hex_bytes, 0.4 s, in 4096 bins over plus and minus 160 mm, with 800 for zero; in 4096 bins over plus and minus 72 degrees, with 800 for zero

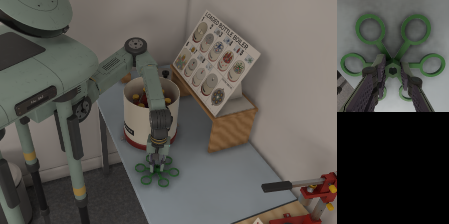R 18 1031 932, 0 100 0, 99 0 -12, 23. Base. Camera 1810, 4 63 78, 100 -6 0

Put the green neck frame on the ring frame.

7E17F937A800800800E0E800800800
